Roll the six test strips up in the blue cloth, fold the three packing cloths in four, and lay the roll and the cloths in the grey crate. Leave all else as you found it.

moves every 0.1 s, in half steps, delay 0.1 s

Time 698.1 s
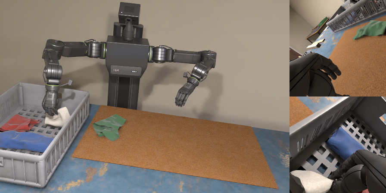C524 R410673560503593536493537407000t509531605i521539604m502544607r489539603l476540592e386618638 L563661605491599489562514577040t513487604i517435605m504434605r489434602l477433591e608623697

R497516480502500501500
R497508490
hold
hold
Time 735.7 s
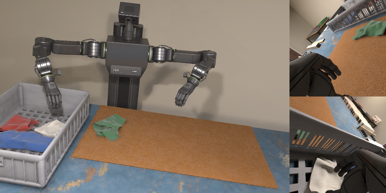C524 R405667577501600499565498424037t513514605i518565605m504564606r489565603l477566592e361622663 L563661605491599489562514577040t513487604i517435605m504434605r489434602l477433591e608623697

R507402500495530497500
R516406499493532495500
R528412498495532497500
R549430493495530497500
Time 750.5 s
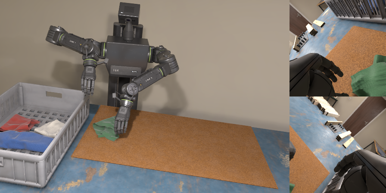C524 R451642568501599490513490401037t513514605i518565605m504564606r489565603l477566592e388599644 L487685560500600501520499598036t511486604i519437607m502438606r490440602l476436592e543620636

L474506489497484500500
L478510489497484500500i499500499
L483518493499488502500m501501500
L489522495500490500500
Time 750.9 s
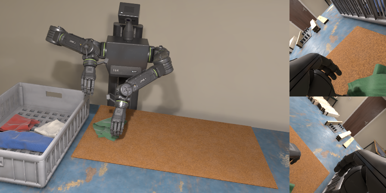C524 R451642568501599490513490401037t513514605i518565605m504564606r489565603l477566592e388599644 L482686558500600500510500599039t512487604i518435606m503434605r489435602l477433592e536622635

L496528499
L499530502500496500500
L502530501500496500500
L502528501e494530501
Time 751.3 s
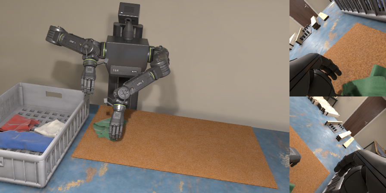C524 R451642568501599490513490401037t513514605i518565605m504564606r489565603l477566592e388599644 L481691557500600500506500600039t512487604i518435606m504435605r489435602l477433592e532625635

L502524501500496500500e496530499
L502516504e498524499
L502510504e497516500
Le500510503
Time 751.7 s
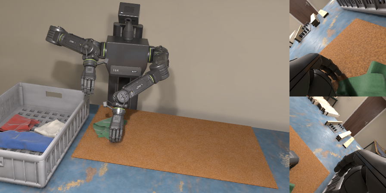C524 R451642568501599490513490401037t513514605i518565605m504564606r489565603l477566592e388599644 L481695557500600500504500600039t512487604i518435606m504435605r489435602l477433592e531629635

hold
Lt501500501
hold
Lt501496501i500506500m500505500r500505500l500505500
Lt500495500
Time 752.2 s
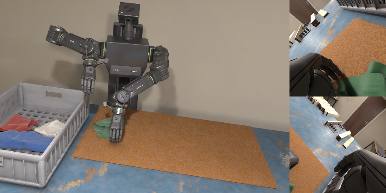C524 R451642568501599490513490401037t513514605i518565605m504564606r489565603l477566592e388599644 L481695557500600501504499600038t512486604i518435606m504435605r489435602l477433592e532630635

L502502504i500506500m500505500r500505500l500505500
L502502504t501494500i500506500m500505500r500505500l500505500
L502502504t501494500i500506500m500505500r500505500l500505500
L501502506t501494500i500506500m500505500r500505500l500505500
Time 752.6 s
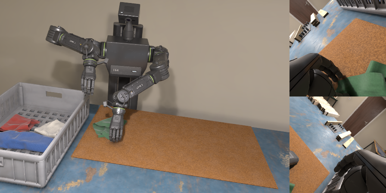C524 R451642568501599490513490401037t513514605i518565605m504564606r489565603l477566592e388599643 L481695558500600501504499600029t512484605i518442606m504442605r489441602l477440592e532630635

Lt501493500i500506500m500506500r500505500l500505500
Lt501492500i500506500m500506500r500505500l500505500
L502502504t501492500i500506500m500506500r500505500l500506500
Lt501491499i500507499m500506499r500506500l500506500
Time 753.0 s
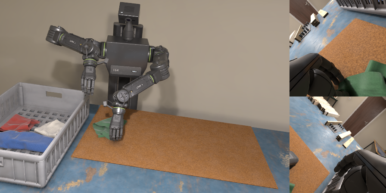C524 R451642568501599490513490401037t513514605i518565605m504564606r489565603l477566592e388599643 L481695558500600501504499600019t512480605i518450606m504449606r489448602l476446592e532630635

L504504505t501490499i500507500m500506500r500506500l501506500
Lt501490499i500506499m500505500r500506500l501506500
L504502505t501497499i500505499m500505500r500506500l500506500
L502502504i500504499m500506500r500506500l500506500
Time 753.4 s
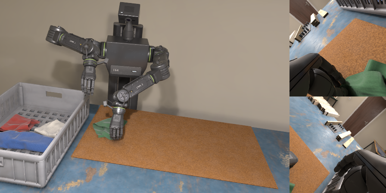C524 R451642568501599490513490401037t513514605i518565605m504564606r489565603l477566592e388599643 L481695559500600501504499600005t512474605i518457605m504455606r489455602l477453592e533629635

L502502504t500497499i499502499m500504499r500506500l500505500
L501502506t501491498m500500499
Lt501487497i499503499m500500498
L503502507
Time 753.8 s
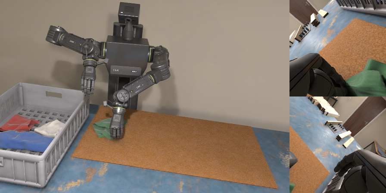C524 R451642568501599490513490401037t513514605i518565605m504564606r489565603l477566592e388599643 L481695559500600501504499600001t512473605i518460605m504459605r489462603l477460592e533629635

hold
L504502505
hold
L504500505
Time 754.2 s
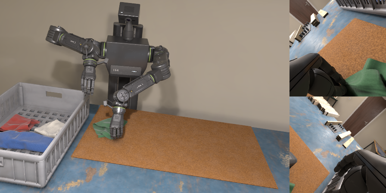C524 R451642568502599490513490401037t513514605i518565605m504564606r489565603l477566592e388599644 L481695560500600500504500600000t512471605i518458605m503458605r489462603l477460592e534629635

L503500507
hold
hold
hold
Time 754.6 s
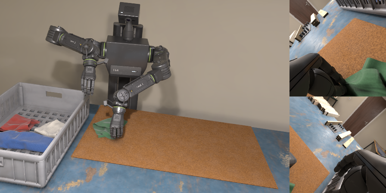C524 R451642568501599490513490401037t513514605i518565605m504564606r489565603l477566592e388599644 L481695560500600500504500600000t512470604i518458606m503458605r489462603l477460592e534629635

L504490505498502499500
L508478506498504499500t502485495i499508497m500504499
L514468508499506502500t503478491i499512495m500506497
L520462507499508502500t503476490i499513494
L524462507500512500500i497513494m501507497
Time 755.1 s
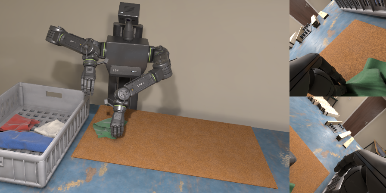C524 R451642568502599490513490401037t513514605i518565605m504564606r489565603l477566592e388599644 L482693560501600500506500600000t513469604i519458605m503458605r489462603l477460592e536627635

L530464506500514500500t503477490
L534470507500518500500
L536474508500518500500
L531480508500514500500
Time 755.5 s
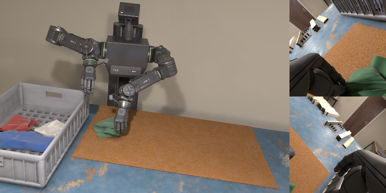C524 R451642568502599490513490401037t513514605i518565605m504564606r489565603l477566592e388599644 L487687561500600499514500599000t511467604i517457606m503457606r489462603l477460592e543623636

L524484507502510501500
L514490505
L508494503500504500500
hold
